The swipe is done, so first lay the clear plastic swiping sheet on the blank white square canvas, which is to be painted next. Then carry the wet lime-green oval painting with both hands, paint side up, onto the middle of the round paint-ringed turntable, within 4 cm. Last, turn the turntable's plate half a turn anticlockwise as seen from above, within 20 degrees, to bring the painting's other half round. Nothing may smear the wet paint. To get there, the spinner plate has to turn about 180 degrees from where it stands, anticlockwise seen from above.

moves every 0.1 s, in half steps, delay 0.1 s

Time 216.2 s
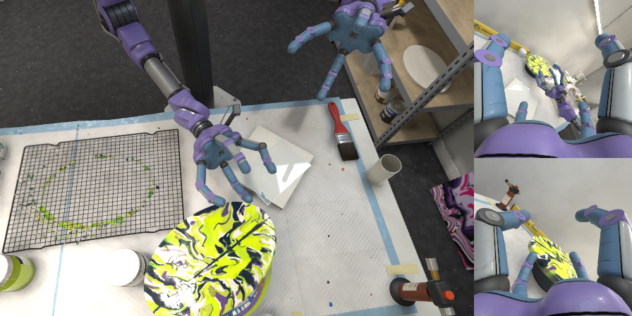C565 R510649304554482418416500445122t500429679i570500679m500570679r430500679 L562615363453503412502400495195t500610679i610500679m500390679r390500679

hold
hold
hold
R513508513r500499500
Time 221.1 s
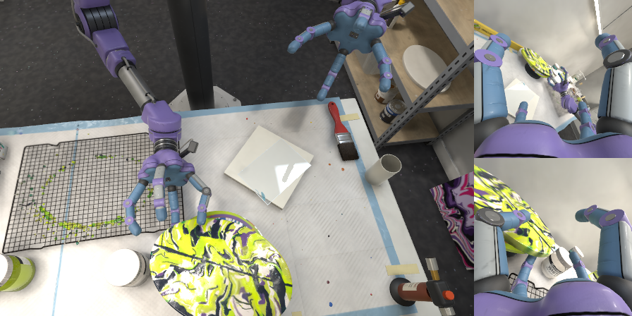C565 R466654282516493401401500484122t500429679i570500679m500570679r429501679 L562615363453503412502400495195t500610679i610500679m500390679r390500679

R476500432500496500500
R484500429502496501500
R492498436504496502500
R499498448r503498500
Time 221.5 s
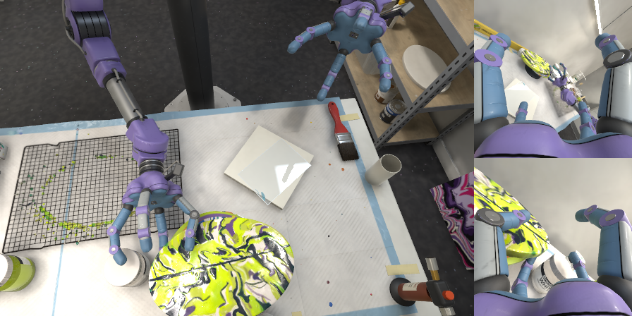C565 R461654267519494402402500481122t500429679i570500679m500570679r429500679 L562615363453503412502400495195t500610679i610500679m500390679r390500679

R502500465503498499500
R502502483
hold
hold
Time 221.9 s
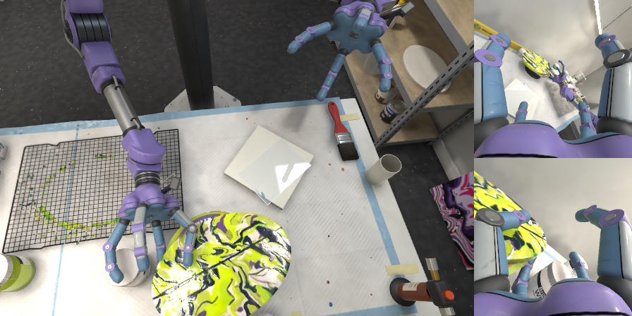C565 R461654260520495402402500480122t500429679i570500679m500570679r431500679 L562615363453503412502400495195t500610679i610500679m500390679r390500679

hold
Rr501499500
R496500500
R483500498
R471498513r500499500
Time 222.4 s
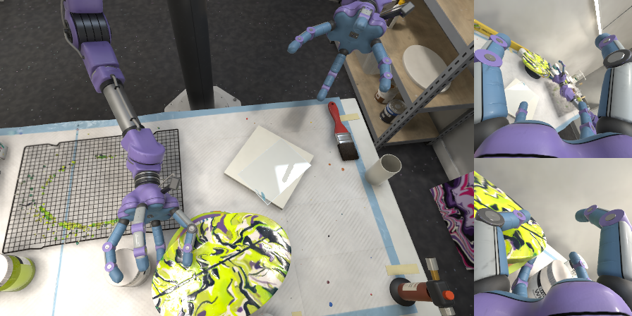C565 R460654261520495402402500480122t500429679i570500679m500570679r431499679 L562615363453503412502400495195t500610679i610500679m500390679r390500679

R465500543r499501500
R465500570r498501500
R467500580
R470496579500500500500
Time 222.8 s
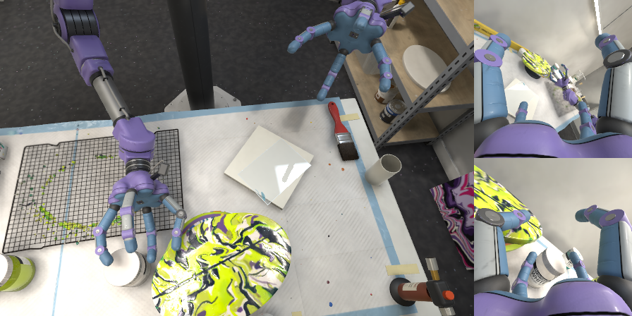C565 R453654271520496402402500480122t500429679i570500679m500570679r430500679 L562615363452503412502400495195t500610679i610500679m500390679r390500679

R472490580504500502500
R477488573505500503500
R484488559504500502500
R491490540503500499500
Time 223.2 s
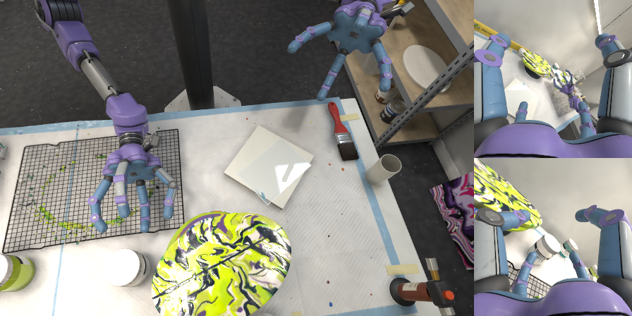C565 R448653287520499402402500480122t500429679i570500679m500570679r430500679 L562615363452503412502400495195t500610679i610500679m500390679r390500679

R496494518
hold
R501500498499500502500
hold
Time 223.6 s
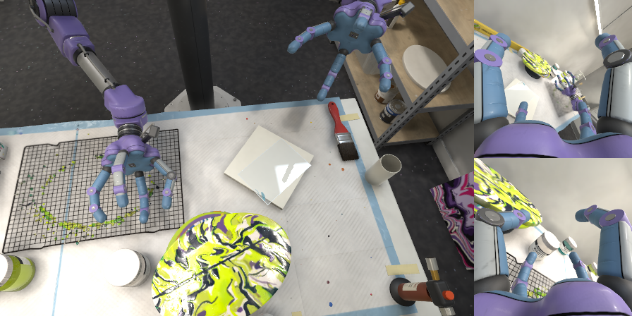C565 R447652291520500402402500480122t500429679i570500679m500570679r430500679 L562615363453503412502400495195t500610679i610500679m500390679r390500679

hold
hold
hold
hold
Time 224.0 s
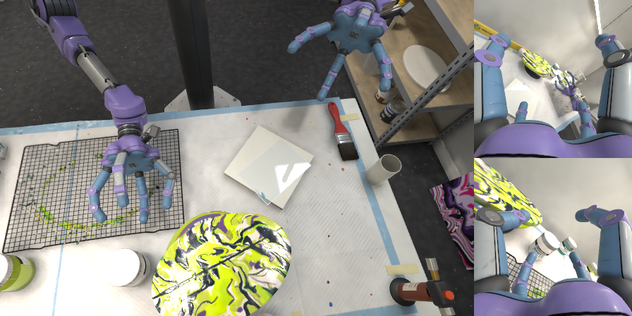C565 R447652291520500402402500480122t500429679i570500679m500570679r430500679 L562615363453503412502400495195t500610679i610500679m500390679r390500679

hold
hold
hold
hold
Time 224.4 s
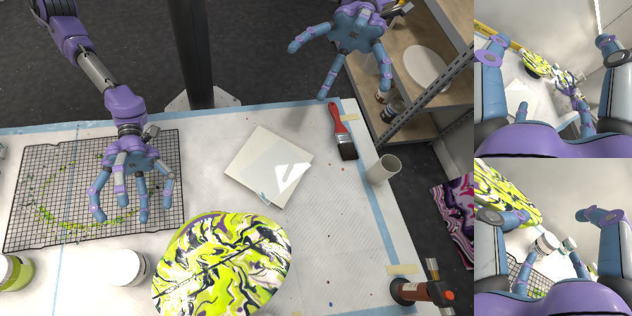C565 R447652291520500402402500480122t500429679i570500679m500570679r430500679 L562615363453503412502400495195t500610679i610500679m500390679r390500679

done
